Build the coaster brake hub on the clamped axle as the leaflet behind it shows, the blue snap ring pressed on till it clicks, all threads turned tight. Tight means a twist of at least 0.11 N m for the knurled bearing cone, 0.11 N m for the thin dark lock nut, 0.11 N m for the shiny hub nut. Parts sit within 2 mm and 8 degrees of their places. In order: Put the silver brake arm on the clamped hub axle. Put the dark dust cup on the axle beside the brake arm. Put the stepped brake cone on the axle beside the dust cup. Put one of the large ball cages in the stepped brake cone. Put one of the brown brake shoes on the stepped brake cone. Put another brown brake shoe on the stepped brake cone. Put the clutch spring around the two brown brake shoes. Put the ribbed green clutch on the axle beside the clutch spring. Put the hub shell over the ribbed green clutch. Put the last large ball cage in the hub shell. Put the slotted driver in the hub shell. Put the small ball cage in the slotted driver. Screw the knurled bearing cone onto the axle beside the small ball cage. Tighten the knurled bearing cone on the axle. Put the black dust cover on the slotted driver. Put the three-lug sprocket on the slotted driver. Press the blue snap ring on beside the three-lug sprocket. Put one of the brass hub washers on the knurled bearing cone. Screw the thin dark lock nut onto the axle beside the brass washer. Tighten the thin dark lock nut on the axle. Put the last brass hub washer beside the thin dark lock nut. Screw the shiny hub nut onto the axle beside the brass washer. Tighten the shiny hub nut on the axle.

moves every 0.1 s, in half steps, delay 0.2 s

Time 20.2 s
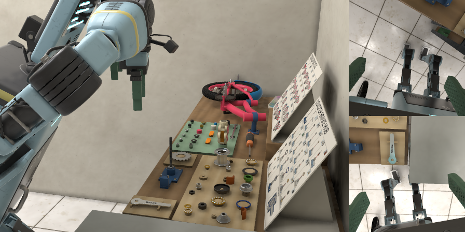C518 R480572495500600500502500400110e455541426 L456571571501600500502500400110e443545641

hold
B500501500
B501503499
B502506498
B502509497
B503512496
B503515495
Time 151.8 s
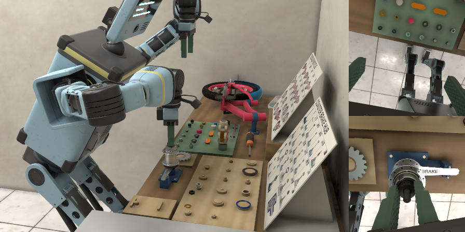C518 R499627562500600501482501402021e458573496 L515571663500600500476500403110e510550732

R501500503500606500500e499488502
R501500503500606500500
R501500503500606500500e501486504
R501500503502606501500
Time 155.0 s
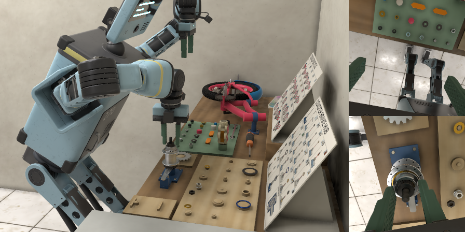C518 R499627562500600501599500484032e455558499 L515571663500600500476500403110e510550732

R500500500501398498500
R500500500501394498500
R500502500498394499500e505512497
R500502500498394499500
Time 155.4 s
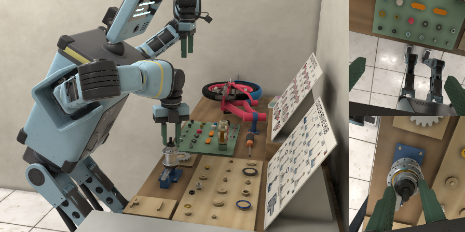C518 R499627562500600501594500534032e455559499 L515571663500600500476500403110e510550732

R500500500501394498500
R500500500501394498500e499512496
R500500500500394500500
R500500500500394500500
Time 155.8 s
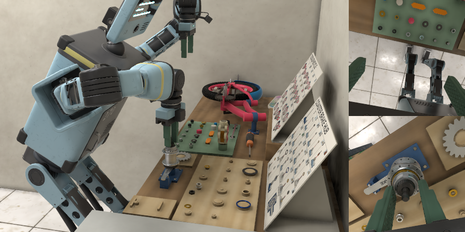C518 R499627562500600501534499594032e456563497 L515571663500600500476500403110e510550732

R500500500500394500500e501510496
R500500500501394498500
R500500500501394498500
R500502500500394500500e503510499
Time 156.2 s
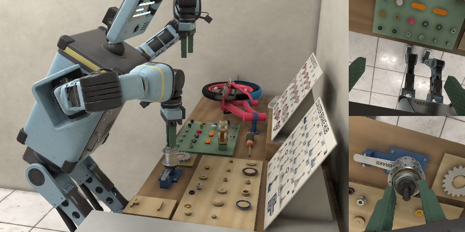C518 R499627562500600501466499594032e457565497 L515571663500600500476500403110e510550732

R500500500500394500500
R500500500500394500500
R500500500501394498500e501510498
R500500500501394498500
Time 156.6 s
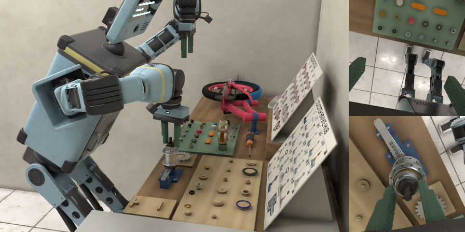C518 R499627562500600501409500542032e457568497 L515571663500600500476500403110e510550732

R500500500498394499500
R500502500498394499500e503506499
R502502501500396500500
R500500500500396500500
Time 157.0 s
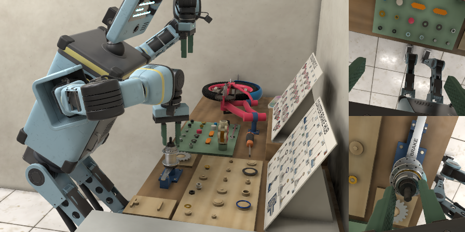C518 R499627562500600500406500466032e457570496 L515571663500600500476500403110e510550732

R500500500500394500500e499510496
R500500500500392500500
R500500500500394500500
R500500500500394500500e501506498
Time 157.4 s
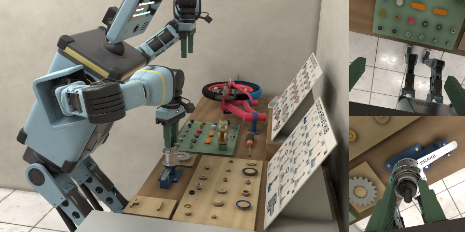C518 R499627562500600500466500406032e458573496 L515571663500600500476500403110e510550732

R500500500501394498500
R500500500501402498500
R500502500500438500500
hold
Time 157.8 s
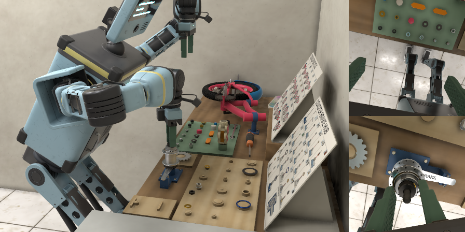C518 R499627562500600501543501409032e458575495 L515571663500600500476500403110e510550732

R500500500
R500500500500500500468
hold
R500500500
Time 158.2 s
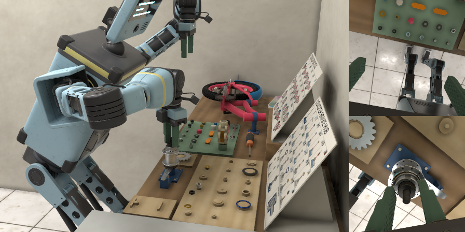C518 R499627562500600501558501419032e458575495 L515571663500600500476500403110e510550732

hold
R501500498498508499500
R501500498500544500500e497490501
R501500498500582500500
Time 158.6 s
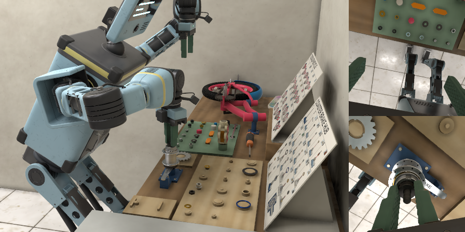C518 R499627562500600501558501419021e458575495 L515571663500600500476500403110e510550732

R501500498499602502500
R500500500499606502500e499486502
R500500500500606500500
R500500500500606500500
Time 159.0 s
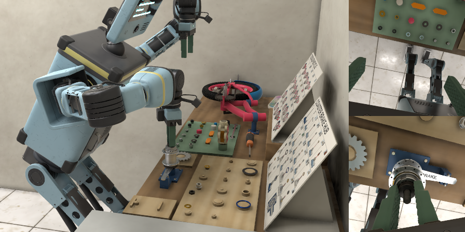C518 R499627562500600501502501400021e458573496 L515571663500600500476500403110e510550732

R499500502500606500500e499490502
R499500502500606500500
R501500503502606501500e497490501
R501500503502606501500
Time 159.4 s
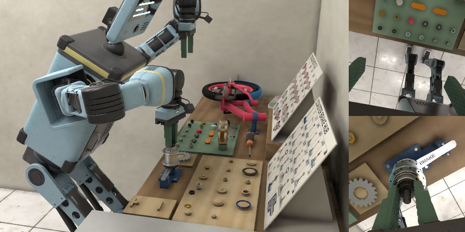C518 R499627561500600500431500428021e457571496 L515570663500600500476500403110e510550732

R501500503502606501500e499488504
R501500503500606500500
R503498503500606500500
R503498503500606500500e501486504
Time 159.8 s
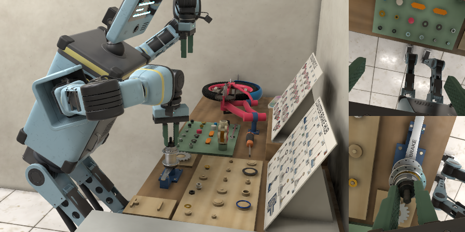C518 R499627561500600501401500488020e457569496 L515570663500600500476500403110e510550732

R503498503500606500500
R504498501500606500500
R504498501501606498500e495484503
R504498501501608498500
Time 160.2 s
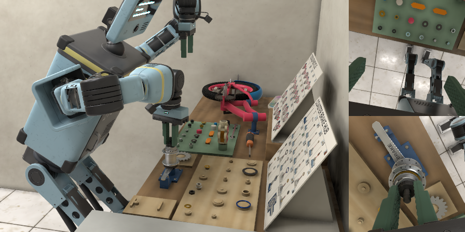C518 R498627561499600500428499569020e457567497 L515571663500600500476500403110e510550732

R504498501501606498500
R504498501500606500500e499488504
R504498501500606500500
R504498501500606500500e497484503
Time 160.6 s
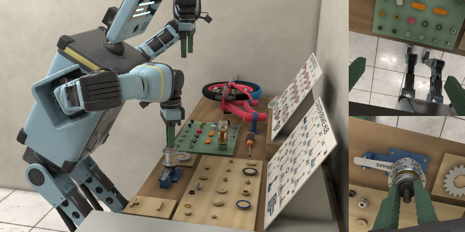C518 R498627562500600500488500599020e456565497 L515571663500600500476500403110e510550732

R504498499500606500500
R504498499500606500500
R504498499500608500500e498484506
R504498499500606500500
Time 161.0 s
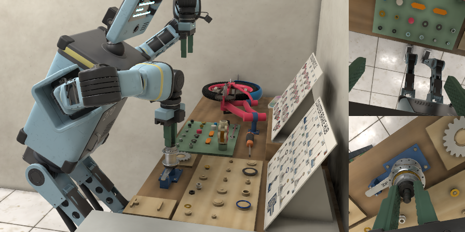C518 R498627562500600501562500579020e456562498 L515570663501600500476500403110e510550732

R504498499500606500500
R504498499499600502500e499480508
R504498499499562502500
R503498499500524500500
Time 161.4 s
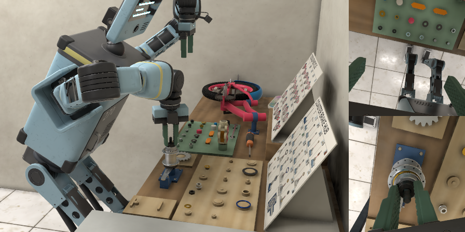C518 R499627562500600501599500512020e455559498 L515571663500600500476500403110e510550732

hold
hold
R503498499500498500512
hold
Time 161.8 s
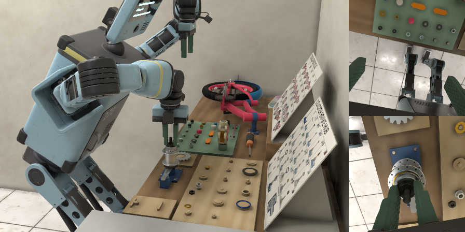C518 R499627562500600501599500483020e455557499 L515571663500600500476500403110e510550732

hold
hold
R500500500500492500500
R500500500500456500500
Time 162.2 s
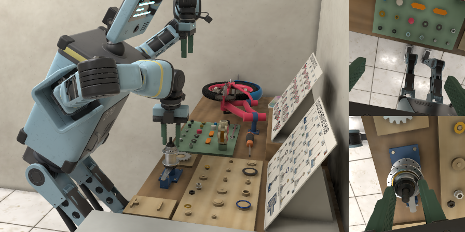C518 R499627562500600501599500483032e455557499 L515571663500600500476500403110e510550732

R500500500501418498500
R500500500499398497500
R500500500498394499500e503510497
R500500500500394500500
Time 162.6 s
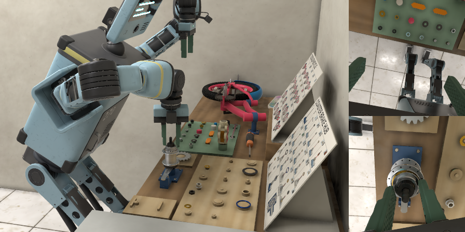C518 R499627562500600501599500514032e455559499 L515571663500600500476500403110e510550732

R500500500500394500500
R500500500501394498500e503510499
R500500500501394498500
R500500500500394500500
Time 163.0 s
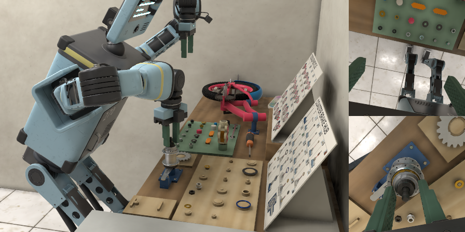C518 R499627562500600500552500586032e456563498 L515571663500600500476500403110e510550732

R500502500500394500500e504512499
R500500500501394498500
R500500500501394498500
R500500500500394500500e503508499
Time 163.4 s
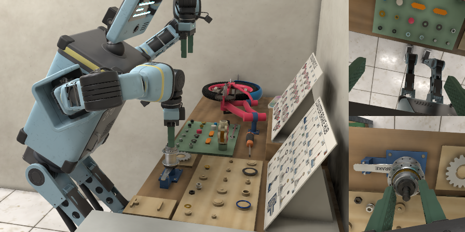C518 R499627562500600501476499597032e456565497 L515571663500600500476500403110e510550732

R500500500500394500500
R500500500501394498500
R500500500501394498500e501510498
R500500500500394500500
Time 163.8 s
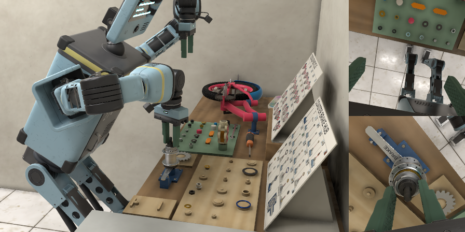C518 R499627562500600501414500552032e457568496 L515571663500600500476500403110e510550732

R500500500498394499500
R500500500501394498500e501510498
R500500500501394498500
R500500500500394500500
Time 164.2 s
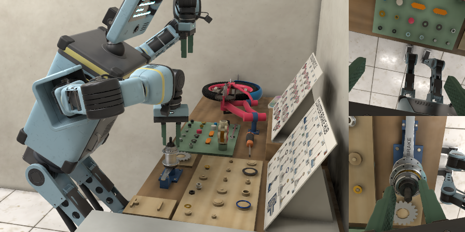C518 R499627562500600500401500485032e457570496 L515571663500600500476500403110e510550732

R500502500500394500500e504508501
R502500501500394500500
R500500500498402499500
R500500500500438500500
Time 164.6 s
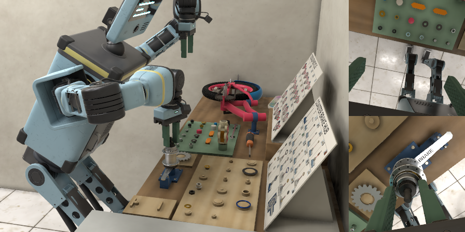C518 R499627562500600501449501414032e458572496 L515571663500600500476500403110e510550732

R500500500500476500500
hold
R500500500500500500468
R500500500
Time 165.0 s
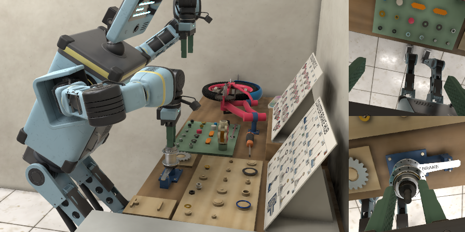C518 R499627562500600501484501401032e458573496 L515571663500600500476500403110e510550732

hold
hold
R499500502500508500500
R499500502500544500500e499492502
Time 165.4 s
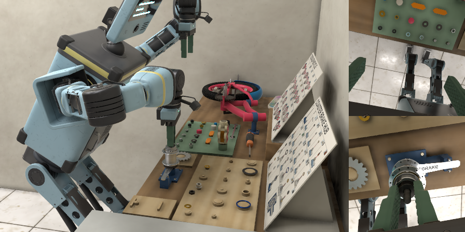C518 R499627562500600500484500401020e458573496 L515571663500600500476500403110e510550732

R499500502500582500500
R499500502500600500500e497488501
R499500502500604500500
R501500503500604500500e501486504
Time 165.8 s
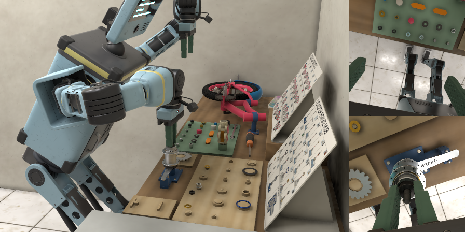C518 R499627561500600500455500411020e458572496 L515571663500600500476500403110e510550732

R501500503502604501500
R501500503502604501500
R501500504502604501500e499486504
R503500505502606501500
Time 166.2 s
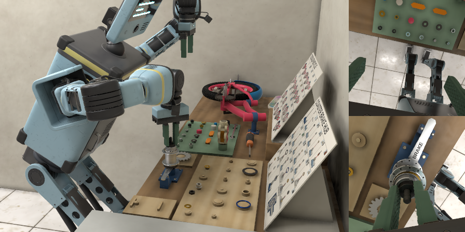C518 R499627561500600500406500466020e457570496 L515570663501600500476500403110e510550732

R503500503502606501500
R503500503500604500500e499490502
R505500504500602500500
R505500504502590501500
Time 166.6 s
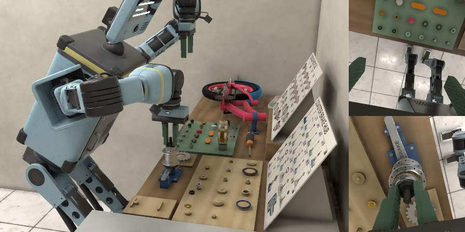C518 R498627561500600500409500541020e457568496 L515571663500600500476500403110e510550732

R505500504503574499500e497492501
R506500502501552498500
R506500502501534498500
R506500502501526498500
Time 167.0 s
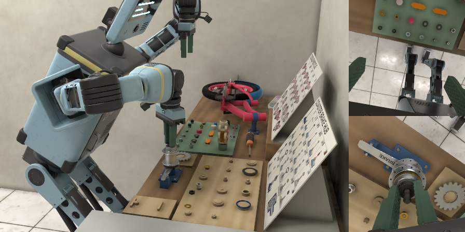C518 R498627561499600500456500590020e457566497 L515570663500600500476500403110e510550732

R506500502501524498500
R506500502501524498500
R506500502501524498500
R502500501500492500500
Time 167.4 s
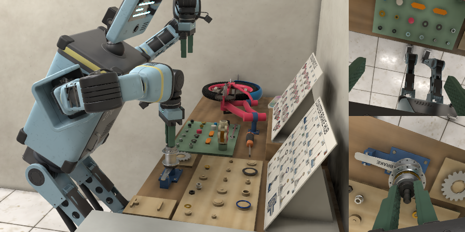C518 R498627562499600500473500596020e457565497 L515570663500600500476500403110e510550732

hold
hold
hold
hold
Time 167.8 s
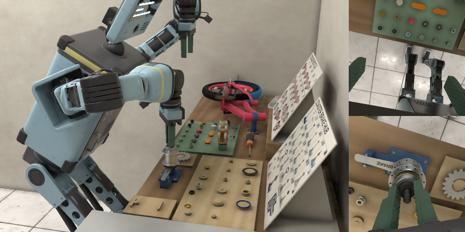C518 R498627562499600500472500596020e457566497 L515571663500600500476500403110e510550732

R500500500500516500500
R500500500500530500500
R500500500500526500500
hold
hold
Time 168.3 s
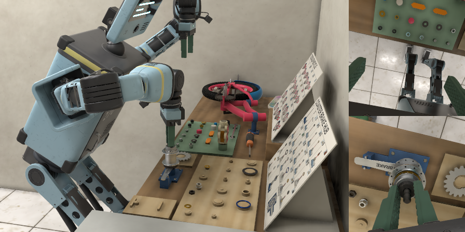C518 R498627562499600500482500598020e457566497 L515571663500600500476500403110e510550732

R500500500500502500512
hold
hold
hold
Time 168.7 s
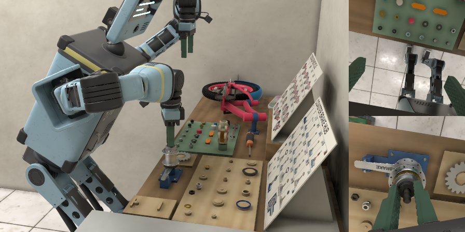C518 R498627562499600500486500599025e457566497 L515571663500600500476500403110e510550732

R502498501
R504486499
R513476500500500500504
R534490500e515490511
R556512501500500500506e532500519
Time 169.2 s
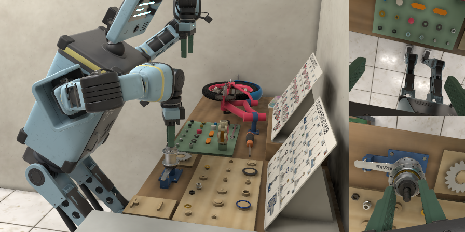C518 R499626562499600500487500599032e457565497 L515571663500600500476500403110e510550732

R582528501e546510525
R599534500500500500506e555514532
R608534499e561516540
R608536499501500498506e560524542
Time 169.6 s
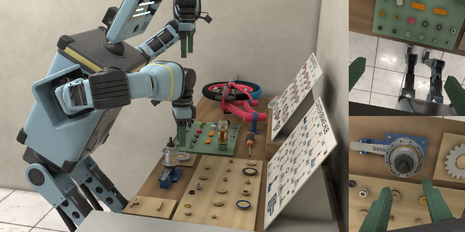C518 R510627562499600500487500599042e463565501 L515571663500600500476500403110e510550732

R607538501e562526549
R607538501499500497506
R607536501
R607536501499500497505
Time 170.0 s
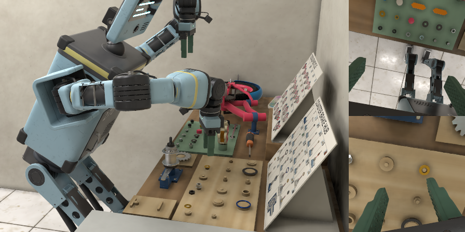C518 R536636562499600501487499599060e479571514 L515571663500600500476500403110e510550732

R601534499
R590530500
R567522500
R542514501
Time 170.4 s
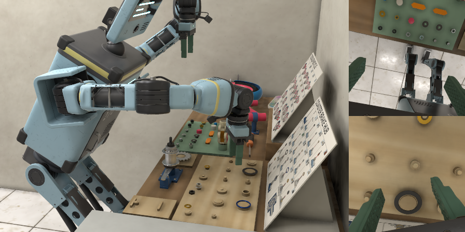C518 R557643562499600500487500599065e491579528 L515571663500600500476500403110e510550732

R521506500
hold
R502500501501500498500
hold
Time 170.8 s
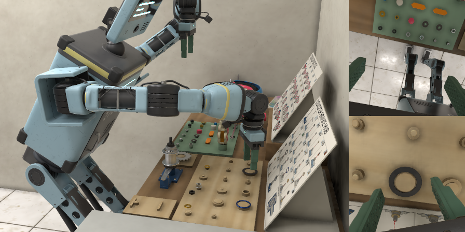C518 R565646562499600500487500599065e494582534 L515571663500600500476500403110e510550732

R500502500500500500496
R499516497
R499530496
R499530496
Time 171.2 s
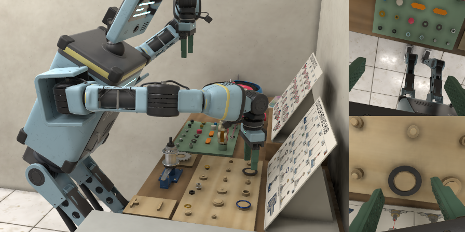C518 R565646562500600500487500599061e494582534 L515571663500600500476500403110e510550732

R501520498
R500510500
R500504500
hold
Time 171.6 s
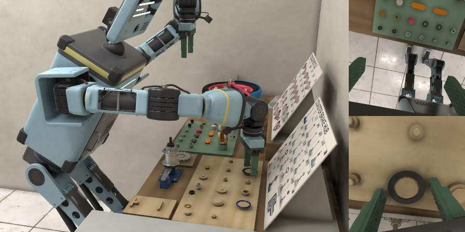C518 R565652562500600500487500599061e494585534 L515571663500600500476500403110e510550732

R500500500500500500460
R500500500500500500460
R500500500500500500460
R500500500500500500490
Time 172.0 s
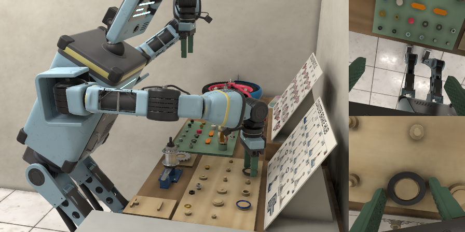C518 R565652562500600500487500599053e494585534 L515571663500600500476500403110e510550732

R500500500500500500490
R500500500500500500490
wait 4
R500472500
R496446499
R483436501
R462444500e474456462
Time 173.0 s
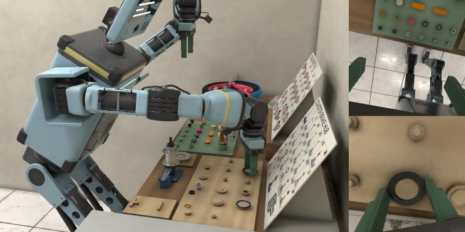C518 R565650562500600500487500599050e494584534 L515571663500600500476500403110e510550732

R435452500e462454442
R410458499e450458432
R399460499502500501500
R395462500
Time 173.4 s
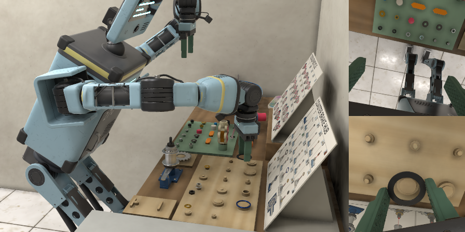C518 R557638562500600500487500599050e489575526 L515571663500600500476500403110e510550732

R396458502
R396460502
R397460501e443474456
R395460500e439472460
